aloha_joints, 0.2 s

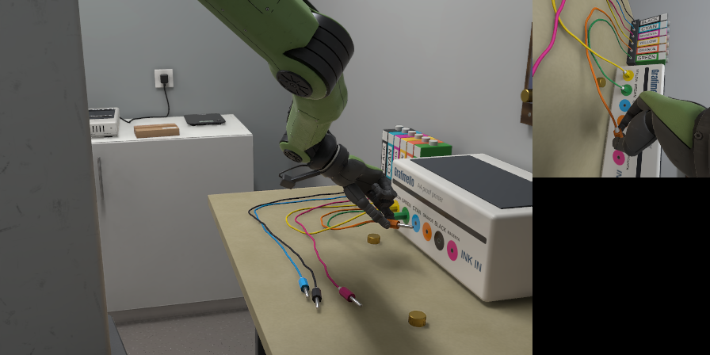R joints -18 49 67 -70 48, 170 -672 87, -67 -30 -68, 50 -86 -11, 4, tips 15 33 124, 16 60 125, 7 44 65, -10 42 58. Torso joints 901. Base. Camera -643 -54 461, 87 -40 -28, -42 -91 -1
[-0.313, 0.859, 1.177, -1.215, 0.844, 0.05, 0.015, 0.033, 0.124, 0.016, 0.060, 0.125, 0.007, 0.044, 0.065, -0.010, 0.042, 0.058, 0.901, 0.000, 0.000, 0.000]

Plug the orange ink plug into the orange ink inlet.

[-0.409, 0.894, 1.233, -1.089, 0.792, 0.00, 0.016, 0.038, 0.123, 0.016, 0.056, 0.124, 0.007, 0.044, 0.065, -0.010, 0.042, 0.058, 0.901, 0.000, 0.000, -0.001]
